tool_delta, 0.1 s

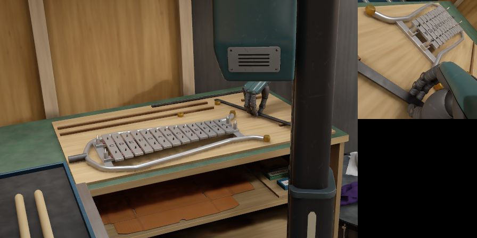R 243 668 1738, -3 100 -2, -82 -4 -58, 11, tips 15 33 124, 24 59 125, 6 59 125, -10 41 59, -21 40 53. Base. Camera 692, -2 37 93, 100 5 0

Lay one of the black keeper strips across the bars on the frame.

R500499495500500500489t501514496i499494498m500493497r500501499l500501498 B500500500
